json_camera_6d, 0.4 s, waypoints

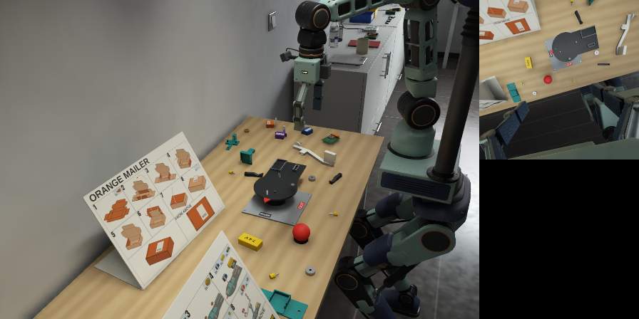R 193 -112 1161, 4 86 50, 46 -46 76, 138. Base. Camera 865, -4 -86 -50
{"arm": {"position": [0.193, -0.112, 1.161], "rotation": [-0.885, -0.199, 0.420, 0.463, -0.464, 0.755], "gripper": 0.138}, "base": [0.000, 0.000, 0.000]}

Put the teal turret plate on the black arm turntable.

{"arm": {"position": [0.193, -0.112, 1.161], "rotation": [-0.885, -0.199, 0.420, 0.463, -0.464, 0.755], "gripper": 0.138}, "base": [0.026, 0.047, 0.032]}
